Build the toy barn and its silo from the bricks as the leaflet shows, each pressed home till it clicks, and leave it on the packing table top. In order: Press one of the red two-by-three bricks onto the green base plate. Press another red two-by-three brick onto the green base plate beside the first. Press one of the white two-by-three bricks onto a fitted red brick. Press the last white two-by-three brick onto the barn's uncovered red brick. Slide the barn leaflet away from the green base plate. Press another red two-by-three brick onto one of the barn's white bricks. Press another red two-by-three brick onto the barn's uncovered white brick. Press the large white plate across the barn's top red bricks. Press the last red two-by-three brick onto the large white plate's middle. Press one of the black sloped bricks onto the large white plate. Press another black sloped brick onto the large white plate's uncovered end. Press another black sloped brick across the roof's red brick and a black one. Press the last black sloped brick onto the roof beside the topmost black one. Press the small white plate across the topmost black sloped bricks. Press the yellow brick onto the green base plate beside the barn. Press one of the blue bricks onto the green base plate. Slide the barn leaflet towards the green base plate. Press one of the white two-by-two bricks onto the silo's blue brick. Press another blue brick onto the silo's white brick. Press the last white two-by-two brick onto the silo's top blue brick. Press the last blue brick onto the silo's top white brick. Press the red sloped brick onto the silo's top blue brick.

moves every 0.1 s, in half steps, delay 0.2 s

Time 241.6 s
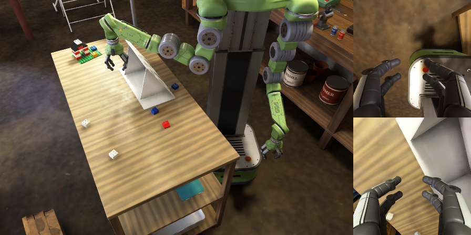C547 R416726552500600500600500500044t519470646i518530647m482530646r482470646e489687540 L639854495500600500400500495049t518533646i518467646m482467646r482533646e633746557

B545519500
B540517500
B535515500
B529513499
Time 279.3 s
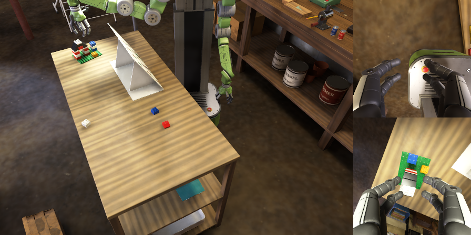C547 R341719642499600499591501458045t519470646i518530646m482529646r482471646e415681653 L578854622500600500400500495049t518533646i518467646m482467646r482533646e572746684

hold
hold
hold
hold
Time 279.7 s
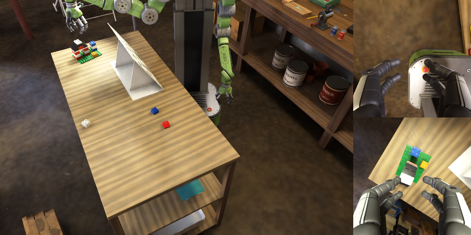C547 R341716641498600499593501463045t519470646i518530646m482529646r482470646e414679651 L578854622500600500400500495049t518533646i518467646m482467646r482533646e572746684

hold
hold
R503500503
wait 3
B502501500
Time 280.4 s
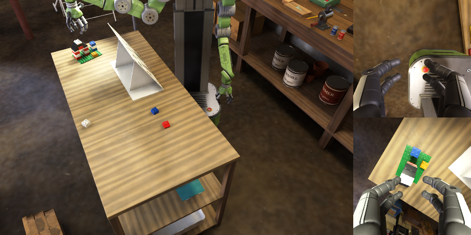C547 R341717641498600499593501463045t519470646i518530646m482529646r482470646e414679652 L578854622500600500400500495049t518533646i518467646m482467646r482533646e572746684

B507503500
B514506500
B522510500
B529514500
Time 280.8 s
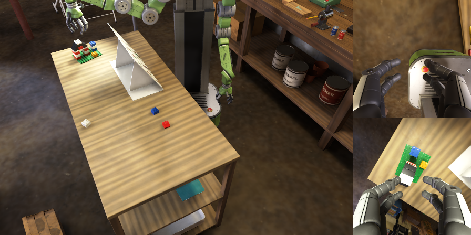C547 R342717639498600498593501462045t519470646i518530646m482529646r482470646e416679649 L579854620500600500400500495049t518533646i518467646m482467646r482533646e573746681

B536517500
B542519500
B547521500
B552523500
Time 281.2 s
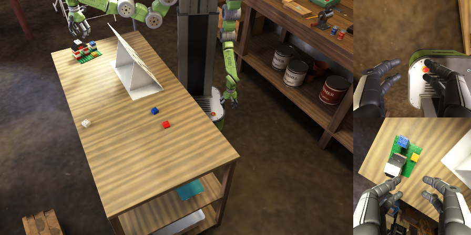C547 R352716621498600499593501462045t519470646i518530646m482529646r482470646e424679634 L588854602500600500400500495049t518533646i518467646m482467646r482533646e581746666

R501498498 B556525500
B559527501
B561528501
B563529500
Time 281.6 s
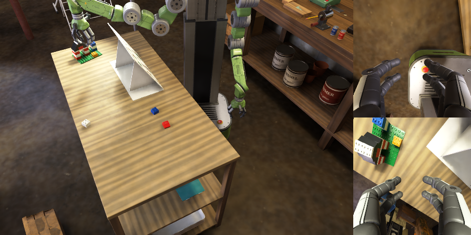C547 R364717596498600499593501463045t519470646i518530646m482529646r482470646e436679610 L601854578500600500400500495049t518533646i518467646m482467646r482533646e593746643

B564529500
B563529500
B562528500
B560527500
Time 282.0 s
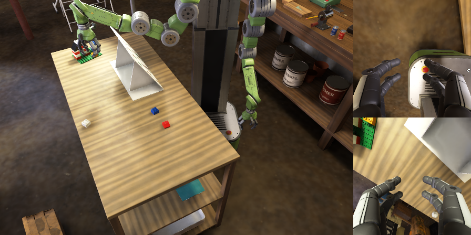C547 R378716569498600499593501463045t519470646i518530646m482529646r482470646e450679583 L615854550500600500400500495049t518533646i518467646m482467646r482533646e607746616

B558526500
B554525500
B549523500
B544520501
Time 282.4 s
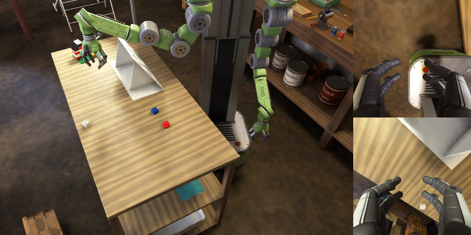C547 R389717547498600499593501463045t519470646i518530646m482529646r482470646e463679558 L626854529500600500400500495049t518533646i518467646m482467646r482533646e620746591

B538517501
B532514500
B525511499
B518508500
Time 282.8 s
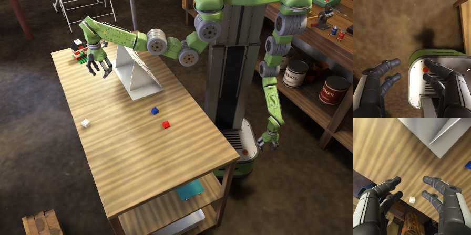C547 R398716530498600499593501463045t519470646i518530646m482529646r482470646e472679541 L635854512500600500400500495049t518533646i518467646m482467646r482533646e629746574

B510505500
hold
hold
hold
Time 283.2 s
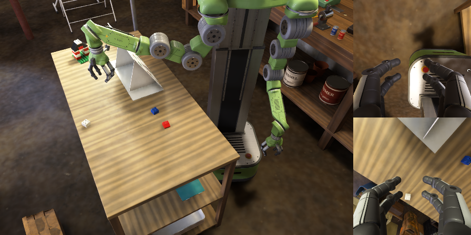C547 R401716525498600499593502463045t519470646i518530646m482529646r482470646e474679536 L638854507500600500400500495049t518533646i518467646m482467646r482533646e632746569

hold
hold
R494514477500480502500
R483532457499458504500
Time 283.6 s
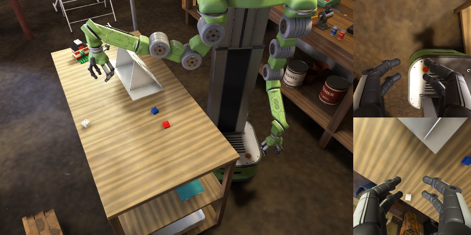C547 R401717526498600499593501463045t519470646i518530646m482529646r482470646e474679536 L638854507500600500400500495049t518533646i518467646m482467646r482533646e632746569

R473546441499444506500
R467554432499434506500
R465558426500430508500
R467558426500428510500
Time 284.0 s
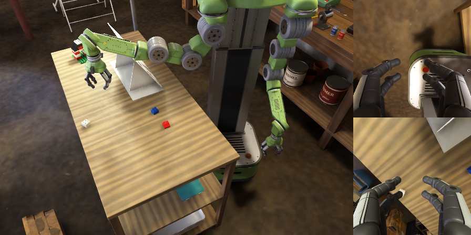C547 R395726513496600498600504502045t519470646i518530646m482529646r482470646e470684530 L638854507500600500400500495049t518533646i518467646m482467646r482533646e632746569

R467556426502428510500
R468556428502428510500
R466556428502430510500
R466556430502432510500
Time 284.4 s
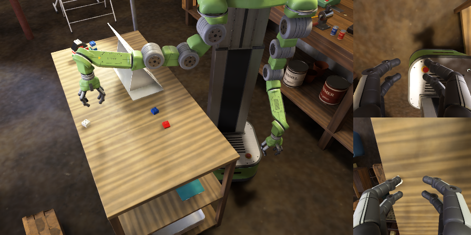C547 R387739497493600497584508553044t519470646i518530646m482529646r482470646e465686522 L638854507500600500400500495049t518533646i518467646m482467646r482533646e632746569

R474550443500446510500e478500470 Le502500500
R484542461500462508500
R491522482499480506500
R499504494
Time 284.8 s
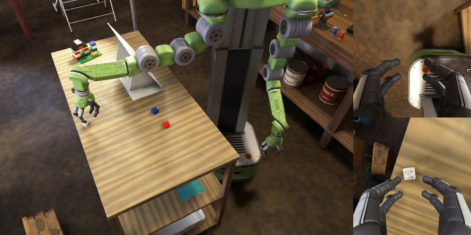C547 R381752484489599495554510583044t519470646i518530646m482529646r482470646e460684516 L638854507500600500400500495049t518533646i518467646m482467646r482533646e632746569

hold
hold
hold
hold
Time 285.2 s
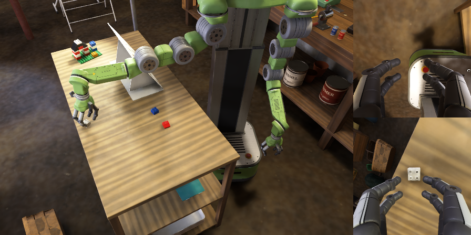C547 R381752484488599494554511584044t519470646i518530646m482529646r482470646e460684515 L638854507500600500400500495049t518533646i518467646m482467646r482533646e632746569

R501498504
R499496504
R501496504
hold
R503498503500498500500
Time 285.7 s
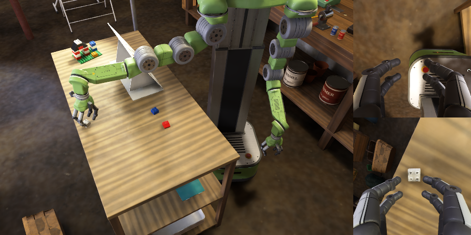C547 R380752484488599494554511584044t519470646i518530646m482529646r482470646e460684515 L638854507500600500400500495049t518533646i518467646m482467646r482533646e632746569

hold
R502506501
R503520503
R503532503
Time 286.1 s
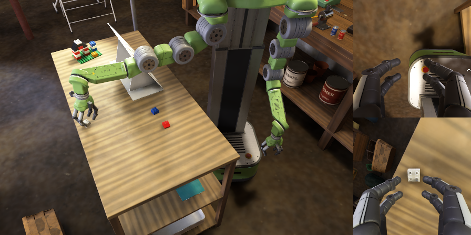C547 R380753484488599494553511584044t519470646i518530646m482529646r482470646e460684515 L638854507500600500400500495049t518533646i518467646m482467646r482533646e632746569

R503534503
R503526503
hold
hold
